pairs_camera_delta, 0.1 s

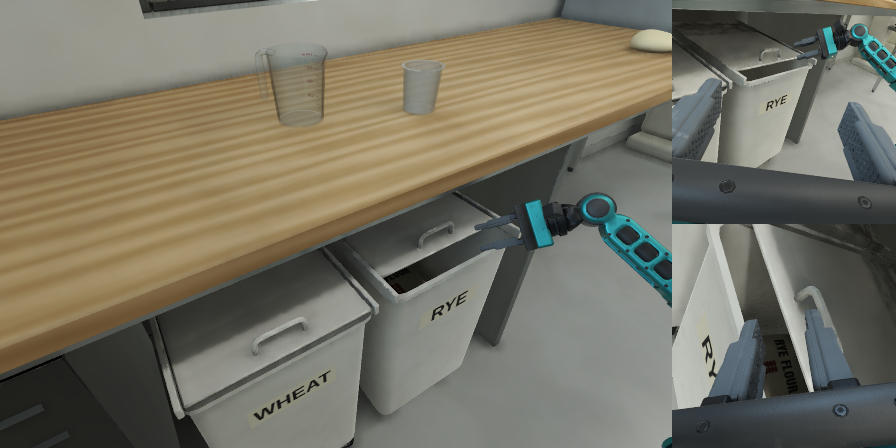R 317 28 817, -88 27 39, -23 -96 13, 34. L 80 248 314, 28 -53 80, 96 13 -25, 94. Camera 1274, -2 -80 -61

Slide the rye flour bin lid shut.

R: position x=-11 y=-2 z=+17 rotation rx=+10.7 ry=+7.7 rz=+0.2 grip=+1 | L: position x=+0 y=+0 z=+0
